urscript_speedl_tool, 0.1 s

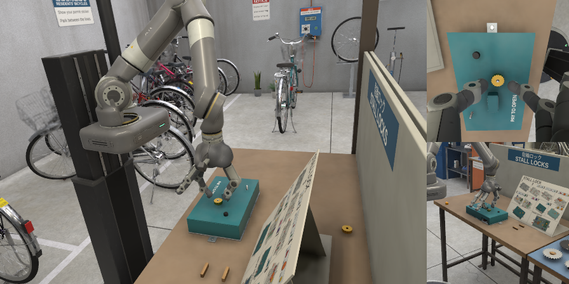R -38 503 819, -2 100 1, -92 -2 39, 34, tips 0 -30 176, 30 117 164, 0 28 178, -30 122 159. Base. Camera 599, -4 38 93, 99 10 0

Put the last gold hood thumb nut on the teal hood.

speedl(in_tool([0.001, 0.002, -0.086, 0.00, 0.00, 0.00]), a=5)
rq_move(196)
set_thumb([0.000, 0.000, 0.000])
set_index([0.000, 0.008, -0.009])
set_middle([0.000, 0.000, 0.000])
set_ring([0.000, 0.017, -0.007])
set_base([0.000, 0.000, 0.00])
